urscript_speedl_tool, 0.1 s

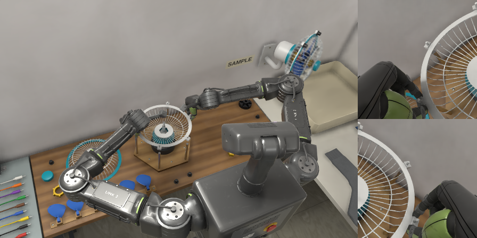R 113 1054 934, 0 100 0, -40 0 92, 3, tips 15 34 124, 17 58 126, 6 45 62, -10 43 56, -22 42 51. L -120 1054 830, 0 100 0, 41 0 -91, 2, tips 15 -35 124, 16 -59 125, 6 -45 63, -10 -43 56, -22 -42 51. Base. Camera 1222, 4 76 65, 100 -6 0

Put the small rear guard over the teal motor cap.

speedl(in_tool([0.000, 0.000, 0.000, 0.00, 0.00, 0.00]), a=5) # right
rq_move(255) # right
set_thumb([0.012, 0.003, -0.003]) # right
set_index([0.000, 0.000, 0.000]) # right
set_middle([0.000, 0.000, 0.000]) # right
set_ring([0.000, 0.000, 0.000]) # right
set_little([0.000, 0.000, 0.000]) # right
speedl(in_tool([0.000, 0.000, 0.000, 0.00, 0.00, 0.00]), a=5) # left
rq_move(255) # left
set_thumb([0.000, 0.000, 0.000]) # left
set_index([0.000, 0.000, 0.000]) # left
set_middle([0.000, 0.000, 0.000]) # left
set_ring([0.000, 0.000, 0.000]) # left
set_little([0.000, 0.000, 0.000]) # left
set_base([0.000, 0.000, 0.00])
